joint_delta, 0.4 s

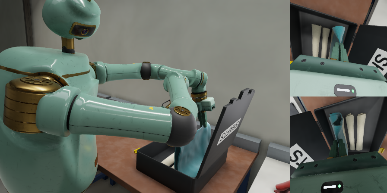R joints 87 4 -77 90 111 -128 81, 486 34 185, 24 -5 -97, -70 69 -21, 5. L joints 100 30 -93 81 110 -93 127, 606 156 185, 25 -4 -97, 69 -69 20, 4. Torso joints 324. Base. Camera 262 -658 509, 9 97 -24, 100 -8 4

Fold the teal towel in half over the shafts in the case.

R474466483507475502539502 L481559492576475520513499 B500500500
